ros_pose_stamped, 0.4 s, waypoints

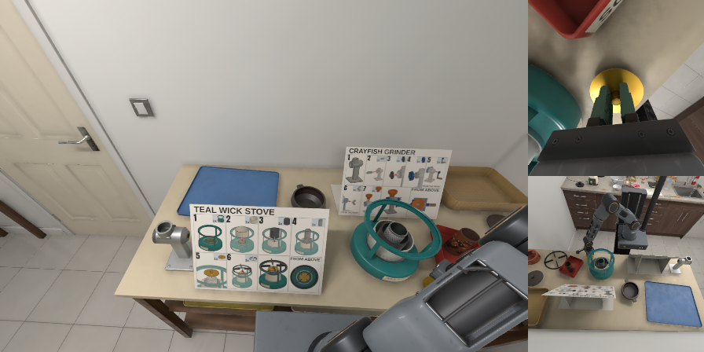R 286 -396 32, 7 -8 -99, -77 -64 0, 15. Base. Head 2 43. Camera 23 169 751, 73 3 -68, 4 -100 0
pose: {position: {x: 0.2858, y: -0.3957, z: 0.0318}, orientation: {x: 0.904, y: -0.424, z: 0.050, w: 0.022}}
gripper: {position: 0.0148}
base: {forward: 0.0000, left: 0.0000, turn_left: 0.000}
head: {pan: 0.036, tilt: 0.750}

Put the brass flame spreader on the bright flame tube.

pose: {position: {x: 0.2778, y: -0.3891, z: 0.1932}, orientation: {x: 0.923, y: -0.381, z: 0.050, w: 0.022}}
gripper: {position: 0.0002}
